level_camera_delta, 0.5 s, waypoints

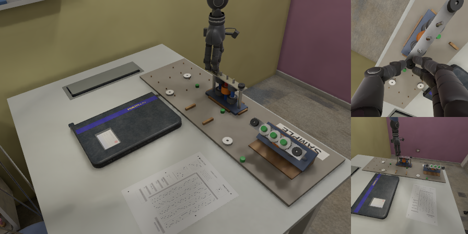R 125 557 966, -1 100 -2, -43 -3 -90, 14, tips 0 -19 176, 15 17 177, -15 17 177. Base. Camera 705, -4 65 76, 100 7 0

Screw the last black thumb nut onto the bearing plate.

R502501497500611500487t500508497i500494498m500494498 B500500500
